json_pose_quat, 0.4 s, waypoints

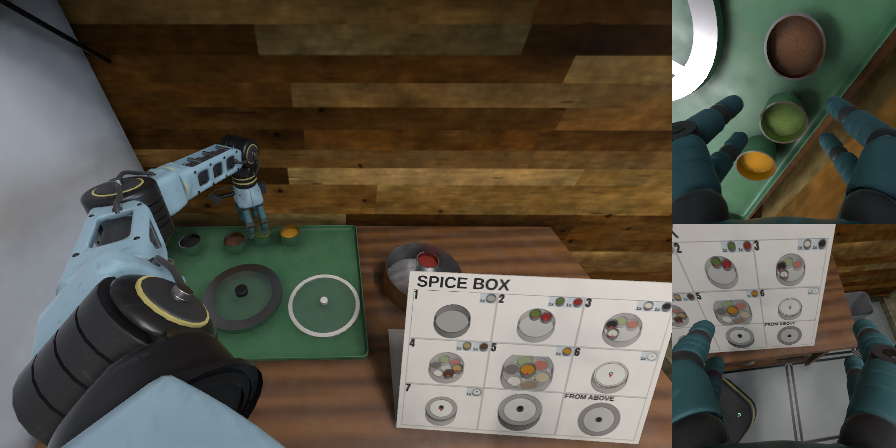R 442 -199 296, 60 43 -67, 61 -79 4, 112, tips 19 -66 131, 19 66 131, -19 66 131, -19 -66 131. L 379 657 85, -5 2 -100, 26 96 0, 68, tips 19 42 131, 19 -42 131, -19 -42 131, -19 42 131. Base. Head 45 42. Camera 111 60 636, 52 52 -67, 71 -71 0
{"right": {"position": [0.442, -0.199, 0.296], "rotation": [0.113, -0.864, -0.300, -0.388], "gripper": 0.112, "thumb": [0.019, -0.066, 0.131], "index": [0.019, 0.066, 0.131], "middle": [-0.019, 0.066, 0.131], "ring": [-0.019, -0.066, 0.131]}, "left": {"position": [0.379, 0.657, 0.085], "rotation": [0.025, -0.133, -0.991, -0.005], "gripper": 0.068, "thumb": [0.019, 0.042, 0.131], "index": [0.019, -0.042, 0.131], "middle": [-0.019, -0.042, 0.131], "ring": [-0.019, 0.042, 0.131]}, "base": [0.000, 0.000, 0.000], "head": [0.785, 0.734]}

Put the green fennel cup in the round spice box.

{"right": {"position": [0.442, -0.198, 0.296]}, "left": {"position": [0.380, 0.655, 0.051]}}
